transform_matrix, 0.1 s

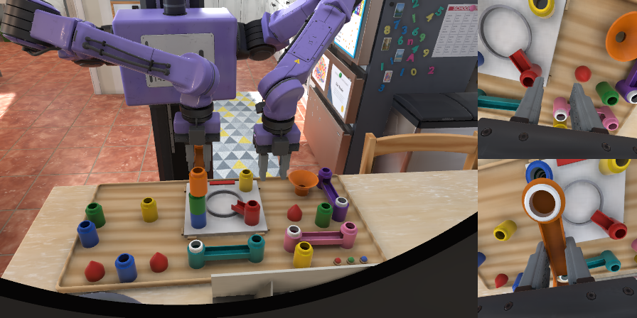R 455 14 907, 0 -1 -100, 13 99 -1, 25. L 484 183 880, 0 0 -100, 6 100 0, 38. Base. Camera 1100 -37 1349, -81 18 -55, 20 98 2
right matrix: -0.991 0.135 -0.001 0.455 0.135 0.991 -0.010 0.014 0.000 -0.010 -1.000 0.907; gripper: 0.025
left matrix: -0.998 0.055 -0.003 0.484 0.055 0.998 -0.004 0.183 0.003 -0.004 -1.000 0.880; gripper: 0.038
base: 0.000 0.000 0.000

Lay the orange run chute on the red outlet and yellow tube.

right matrix: -0.992 0.126 0.004 0.449 0.126 0.992 0.003 0.076 -0.004 0.003 -1.000 0.894; gripper: 0.000
left matrix: -0.997 0.073 -0.005 0.480 0.073 0.997 -0.002 0.244 0.005 -0.002 -1.000 0.862
